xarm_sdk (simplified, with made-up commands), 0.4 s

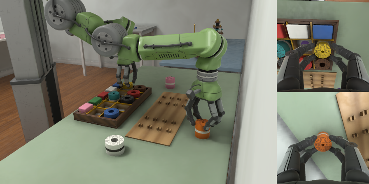R 499 -381 51, 0 0 -100, -60 80 0, 31, tips 19 -23 147, 18 24 147, -18 24 147, -18 -23 147. L 280 26 62, 0 0 -100, 50 86 0, 43, tips 19 29 146, 18 -30 146, -18 -29 147, -18 29 147. Base. Camera 230 -1030 439, 9 92 -38, 99 -11 -3
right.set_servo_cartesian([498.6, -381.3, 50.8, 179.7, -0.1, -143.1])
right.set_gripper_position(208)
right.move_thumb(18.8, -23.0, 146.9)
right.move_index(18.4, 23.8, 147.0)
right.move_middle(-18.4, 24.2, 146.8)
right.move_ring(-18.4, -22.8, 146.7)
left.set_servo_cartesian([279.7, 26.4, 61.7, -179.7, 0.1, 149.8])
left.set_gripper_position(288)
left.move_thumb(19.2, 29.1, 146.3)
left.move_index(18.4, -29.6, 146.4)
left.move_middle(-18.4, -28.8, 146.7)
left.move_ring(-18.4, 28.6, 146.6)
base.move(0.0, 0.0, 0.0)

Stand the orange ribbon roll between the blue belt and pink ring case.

right.set_servo_cartesian([489.8, -363.0, 100.8, 179.9, -0.2, -145.0])
right.set_gripper_position(91)
right.move_thumb(18.8, -8.0, 140.9)
right.move_index(18.4, 2.8, 139.0)
right.move_middle(-18.4, 3.2, 138.8)
right.move_ring(-18.4, -2.8, 138.7)
left.set_servo_cartesian([310.2, 57.2, 81.2, -179.7, 0.1, 149.8])
left.set_gripper_position(338)
left.move_thumb(18.2, 32.9, 146.3)
left.move_index(18.4, -33.3, 146.3)
left.move_middle(-18.4, -34.1, 146.6)
left.move_ring(-18.4, 34.0, 146.5)
base.move(0.1, 0.0, 0.0)
